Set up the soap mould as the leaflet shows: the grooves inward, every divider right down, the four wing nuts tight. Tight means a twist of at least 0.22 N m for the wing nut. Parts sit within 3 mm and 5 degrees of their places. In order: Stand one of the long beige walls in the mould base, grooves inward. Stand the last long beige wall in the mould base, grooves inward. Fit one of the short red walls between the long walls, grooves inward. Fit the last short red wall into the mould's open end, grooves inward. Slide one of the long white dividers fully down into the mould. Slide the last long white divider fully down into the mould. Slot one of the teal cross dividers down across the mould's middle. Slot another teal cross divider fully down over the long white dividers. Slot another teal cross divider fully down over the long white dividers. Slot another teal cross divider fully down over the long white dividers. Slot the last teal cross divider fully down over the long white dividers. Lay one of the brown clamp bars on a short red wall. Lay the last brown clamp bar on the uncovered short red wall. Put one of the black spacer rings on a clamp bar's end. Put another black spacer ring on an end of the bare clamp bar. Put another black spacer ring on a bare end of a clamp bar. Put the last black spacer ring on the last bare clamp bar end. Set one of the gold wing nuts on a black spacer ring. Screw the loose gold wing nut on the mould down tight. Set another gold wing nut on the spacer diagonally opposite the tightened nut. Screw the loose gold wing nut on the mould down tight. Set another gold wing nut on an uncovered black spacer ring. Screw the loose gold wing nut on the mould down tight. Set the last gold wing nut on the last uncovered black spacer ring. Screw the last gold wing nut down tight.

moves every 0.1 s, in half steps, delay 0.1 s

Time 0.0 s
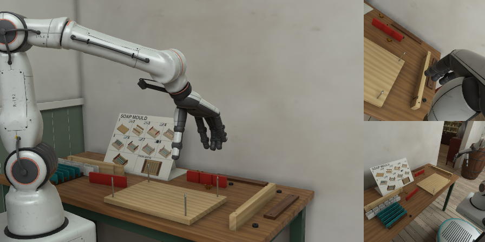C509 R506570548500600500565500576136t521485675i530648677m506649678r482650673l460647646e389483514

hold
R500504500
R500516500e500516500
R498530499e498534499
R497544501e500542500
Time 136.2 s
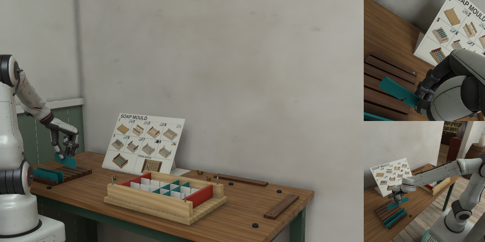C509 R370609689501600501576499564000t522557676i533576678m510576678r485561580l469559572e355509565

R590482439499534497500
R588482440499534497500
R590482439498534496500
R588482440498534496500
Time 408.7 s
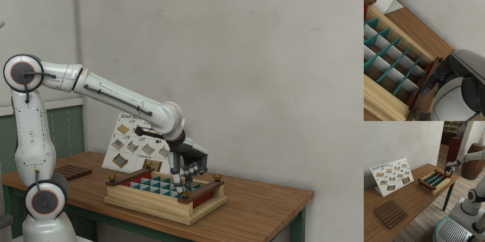C509 R500610579500600500546500589024t520532677i522594678m508562605r486557594l469556585e397509526

R546498499503478499500t502507499
R538498470503478499500t498507499
R516500453502476501500t496504499
R488500452500476500500t495500500
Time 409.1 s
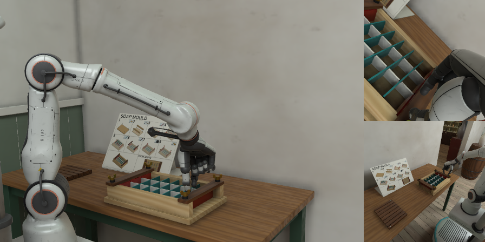C509 R507610579500600500533500595016t526541676i522594678m508562605r486557594l469556585e406509528

R465500463500478500500t495496501
R448502485499478502500t497494501
R447502511499478502500t501493502
R458502535499476502500t504494501
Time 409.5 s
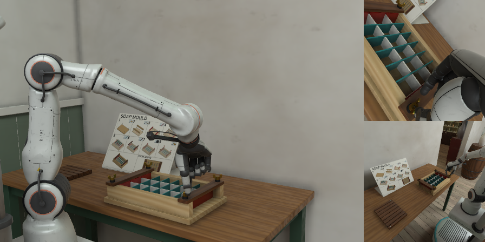C509 R501609572501600501515499599014t516543676i522594678m508562605r486557594l469556585e404509527

R481502547499476502500t507499501
R509502549500478504500t506504500
R533500533501478503500t504507499
R544500505502476501500t500508499
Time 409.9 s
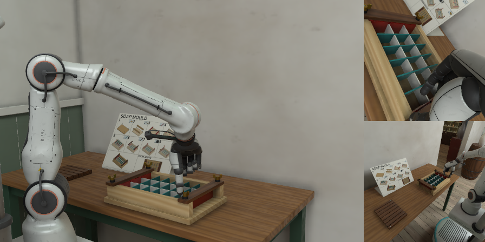C509 R496610580500600500498500600025t523532678i522594678m508562605r486557594l469556585e407509528

R541500481502476501500t497506499
R524500459500478500500t495502499
R500500448500478500500t494498500
R472500455500476500500t495495501
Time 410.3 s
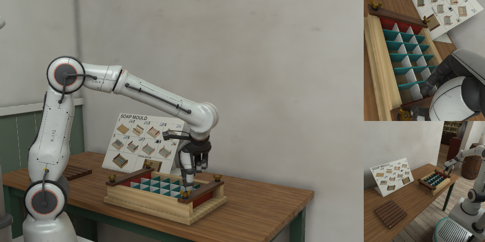C509 R503610578500600501480499598012t524545676i522594678m508562605r486557594l469556585e419511530

R456502472499476502500t498492501
R459502490499478502500t502492502
R473498497498482503500t506494501
R500486493501490506500t508499501
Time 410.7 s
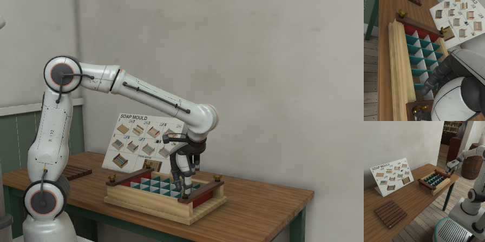C509 R497610572501600502463499593020t514537676i522594678m508562605r486557594l469556585e417511529

R522476488504498505500t508502500
R526478486t506504500
R518486490t501503500
Rt499502500
